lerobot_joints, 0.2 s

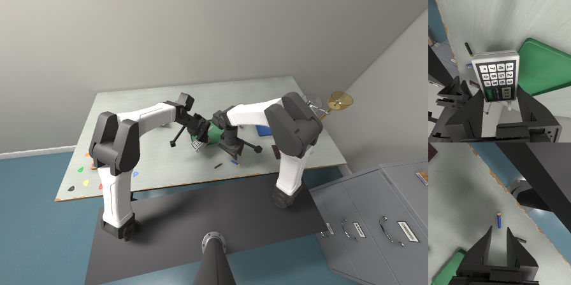R joints 29 22 112 55 89 -11, 285 -181 83, -15 -6 -99, -63 77 5, 30. L joints 33 38 84 35 55 -20, 406 -24 103, -5 -65 -76, 85 37 -37, 65. Camera 19 -12 729, 49 -9 -87, -18 -98 0
{"right_j1.pos": 28.9, "right_j2.pos": 22.2, "right_j3.pos": 111.9, "right_j4.pos": 55.4, "right_j5.pos": 88.8, "right_j6.pos": -10.5, "right_grip.pos": 40, "left_j1.pos": 32.8, "left_j2.pos": 38.3, "left_j3.pos": 84.4, "left_j4.pos": 35.4, "left_j5.pos": 55.1, "left_j6.pos": -20.2, "left_grip.pos": 86}

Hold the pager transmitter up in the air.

{"right_j1.pos": 31.1, "right_j2.pos": 22.2, "right_j3.pos": 110.3, "right_j4.pos": 56.8, "right_j5.pos": 90.0, "right_j6.pos": -10.7, "right_grip.pos": 41, "left_j1.pos": 29.9, "left_j2.pos": 44.2, "left_j3.pos": 80.4, "left_j4.pos": 29.6, "left_j5.pos": 45.5, "left_j6.pos": -10.1, "left_grip.pos": 73}
